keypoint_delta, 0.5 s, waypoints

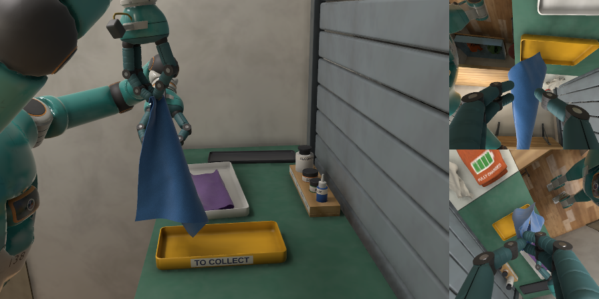R -128 137 758, 9 100 0, -91 8 40, 0, tips 0 -5 143, 12 6 145, -12 6 145. L -141 280 893, 6 63 -78, 100 1 8, 32, tips 0 25 145, 12 -24 147, -12 -24 146. Base. Camera 477, -1 31 95, 100 3 0

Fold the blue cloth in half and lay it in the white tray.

R501499500483502490513499513t500509496i500492497m500492497 L504506494501496495491496497t500500500i500499500m500499500 B500500500
